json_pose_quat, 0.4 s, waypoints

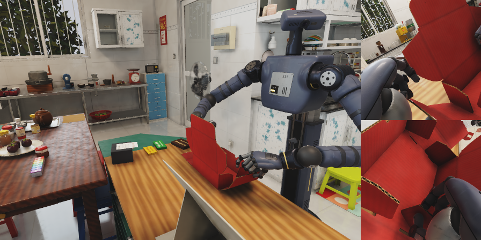R 516 -91 775, 20 1 -98, 7 100 2, 0, tips 22 39 106, 19 53 109, 6 46 61, -10 43 56, -21 42 50. L 504 202 858, 30 -51 -80, -72 43 -55, 41, tips 15 -8 117, 15 -86 119, 6 -43 75, -10 -40 66, -22 -39 59. Base. Camera 1054 769 1299, -42 -86 -29, -89 45 -3
{"right": {"position": [0.516, -0.091, 0.775], "rotation": [0.099, 0.036, 0.994, 0.006], "gripper": 0.000, "thumb": [0.022, 0.039, 0.106], "index": [0.019, 0.053, 0.109], "middle": [0.006, 0.046, 0.061], "ring": [-0.010, 0.043, 0.056], "little": [-0.021, 0.042, 0.050]}, "left": {"position": [0.504, 0.202, 0.858], "rotation": [0.019, -0.430, 0.847, -0.313], "gripper": 0.041, "thumb": [0.015, -0.008, 0.117], "index": [0.015, -0.086, 0.119], "middle": [0.006, -0.043, 0.075], "ring": [-0.010, -0.040, 0.066], "little": [-0.022, -0.039, 0.059]}, "base": [0.000, 0.000, 0.000]}

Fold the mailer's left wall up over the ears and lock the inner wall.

{"right": {"position": [0.515, -0.093, 0.758], "rotation": [0.084, 0.036, 0.996, 0.002], "thumb": [0.021, 0.059, 0.093], "index": [0.025, 0.032, 0.092], "middle": [0.006, 0.045, 0.063], "little": [-0.021, 0.042, 0.051]}, "left": {"position": [0.506, 0.201, 0.857], "rotation": [0.017, -0.431, 0.847, -0.312], "gripper": 0.096, "thumb": [0.013, 0.011, 0.124], "index": [0.023, -0.105, 0.125], "middle": [0.007, -0.101, 0.126], "ring": [-0.011, -0.040, 0.066], "little": [-0.021, -0.039, 0.059]}}
